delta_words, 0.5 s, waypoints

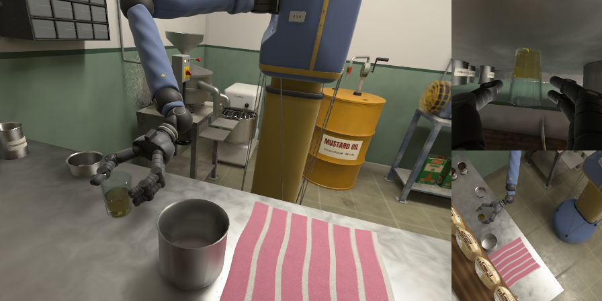R -214 334 470, -38 34 -86, 92 1 -40, 90, tips 0 -58 177, 15 54 178, -15 54 178. Camera 1288, 4 43 90, 100 -9 0

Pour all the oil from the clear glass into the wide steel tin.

R right 1 up 1 close 15t500508500i500491500m500491500
